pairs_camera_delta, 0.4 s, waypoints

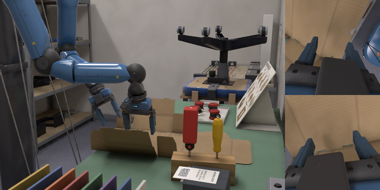R -9 130 1294, 7 92 38, 94 6 -33, 92. L -132 101 1442, 44 89 -9, -87 45 21, 66. Base. Camera 486, 0 -98 -22

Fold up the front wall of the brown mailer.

R: position x=+1 y=+43 z=+11 rotation rx=-0.3 ry=-3.0 rz=-0.2 | L: position x=-6 y=+43 z=+4 rotation rx=+1.1 ry=+3.1 rz=-0.1 | base forward=+0 left=+0 turn_left=+0.0
